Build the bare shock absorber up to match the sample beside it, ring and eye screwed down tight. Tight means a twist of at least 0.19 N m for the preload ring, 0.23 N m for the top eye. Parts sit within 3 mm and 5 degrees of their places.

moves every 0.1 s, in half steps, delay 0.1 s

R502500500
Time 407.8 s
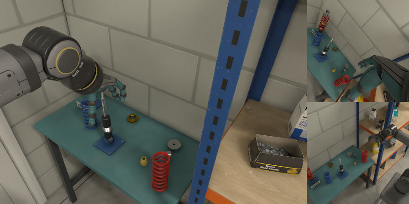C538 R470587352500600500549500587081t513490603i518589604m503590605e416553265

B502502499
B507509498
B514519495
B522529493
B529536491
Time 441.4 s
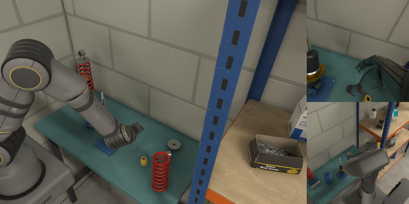C538 R478669406473587541578495562047t513510605i517569606m503570605e435563356

R566566451497544495500
R558564460497536495500
R542556471498526498500
R523540484498516498500
hold
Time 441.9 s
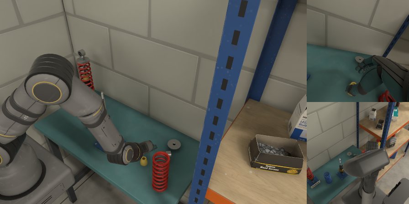C538 R489681398485588544591494542046t513510605i517568606m503569605e444570355

hold
R502502500
hold
hold
R500510502
R500524502
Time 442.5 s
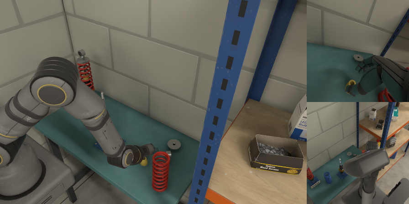C538 R489682398486589544591494541046t513510605i517568606m503569605e445571356

R500544502
R502556502
R500556502
R500544500
R500526500
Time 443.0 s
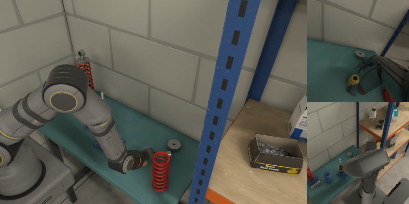C538 R489691398486589544591494541046t513510605i517568606m503569605e451579357

hold
hold
Rt500502500i500497500m500497500
Rt500508500i500492500m500492500
Rt500511500i500488500m500488500
Rt500511500i500492500m500489500
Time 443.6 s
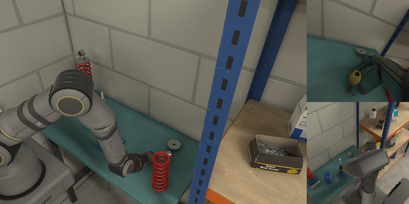C538 R489693398486589544591494541038t513514605i517564606m504565605e452580358

Rt500504499i500497499m500498499
Rt500508498i500494498m500497499
Rt500510497i500492498m500497499
Rt500508498i500494499
R500498500t501505499i500496499
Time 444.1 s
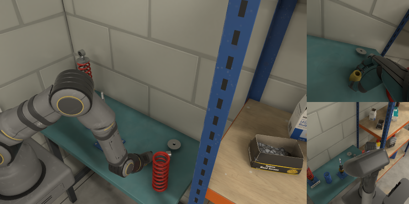C538 R489693398486589544591494541024t513522604i518557605m504559605e452580358

R500492500
R500480502i500496499
R500460502
R500444502
R500444500e466458486
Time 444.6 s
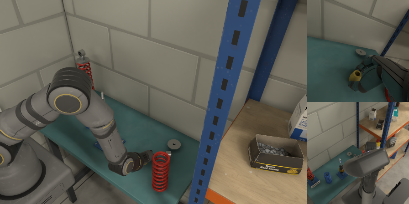C538 R489690398486589544591494541024t513521604i518557605m504558605e449576357

R500452500
R500472500
R502484500
hold
hold
